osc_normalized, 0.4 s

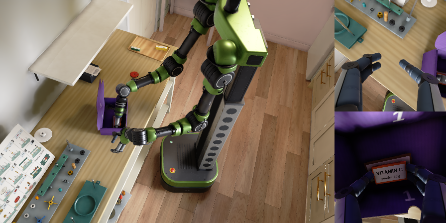R 571 88 895, 13 -1 -99, -8 -100 0, 71, tips 0 -45 145, 12 42 146, -12 44 146. L 569 330 1002, 58 10 -81, 18 -98 0, 39, tips 0 29 145, 12 -28 146, -12 -28 146. Base. Camera 420 1127 2434, -9 -59 -80, -100 3 9

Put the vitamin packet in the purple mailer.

[-0.001, -0.002, 0.221, 0.000, 0.000, 0.000, -0.21, 0.000, -0.094, 0.005, 0.000, 0.076, 0.005, 0.000, 0.089, 0.006, 0.000, 0.000, 0.000, 0.000, 0.000, 0.000, 0.38, 0.000, 0.000, 0.000, 0.000, 0.000, 0.000, 0.000, 0.000, 0.000, 0.000, 0.000, 0.000]
